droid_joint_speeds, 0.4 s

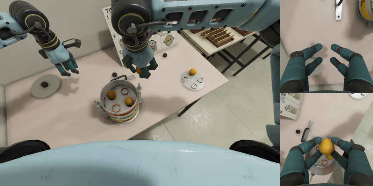R joints 106 17 -90 112 -85 95 42, 381 -2 244, 20 -9 -98, -61 -79 -5, 20, tips 19 -18 131, 19 18 130, -19 17 131, -19 -17 131. L joints 98 69 -100 111 -88 87 -114, 443 301 160, 0 0 -100, -91 -40 0, 18, tips 18 18 131, 19 -17 131, -19 -17 131, -19 17 131. Torso joints 675. Base. Head 0 63. Camera 117 2 575, 45 0 -89, 0 -100 0

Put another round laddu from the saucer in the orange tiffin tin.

[-0.09, -0.46, -0.14, -0.22, -0.17, -0.10, -0.22, 0.95, 0.000, 0.000, 0.000, 0.000, 0.000, 0.000, 0.000, 0.000, 0.000, 0.000, 0.000, 0.000, 0.00, -0.01, 0.00, 0.00, 0.00, 0.00, 0.01, 0.84, 0.000, 0.000, 0.000, 0.000, 0.000, 0.000, 0.000, 0.000, 0.000, 0.000, 0.000, 0.000, 0.000, 0.000, 0.000, 0.000, 0.00, 0.00]
